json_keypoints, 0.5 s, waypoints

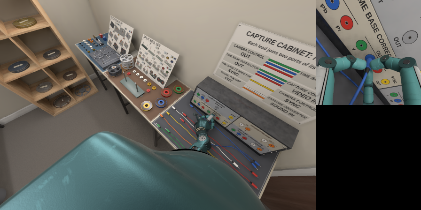R 595 24 917, 98 -7 -18, 3 -87 49, 9, tips 0 -14 137, 11 6 137, -12 7 137. Base. Camera 81 48 1614, 40 37 -84, 68 -73 0
{"arm": {"points": [477.4, 32.0, 938.2, 594.8, 36.8, 909.9, 595.7, 11.1, 924.5], "thumb": [0.0, -13.6, 136.7], "index": [10.6, 6.1, 136.9], "middle": [-11.6, 6.7, 136.9]}, "base": [0.0, 0.0, 0.000]}

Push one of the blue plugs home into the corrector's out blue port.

{"arm": {"points": [477.2, 32.0, 938.5, 594.7, 32.5, 912.6, 595.3, 15.2, 922.4], "thumb": [0.0, 0.1, 126.0], "index": [-8.3, -4.9, 118.7], "middle": [8.0, -4.1, 119.2]}}
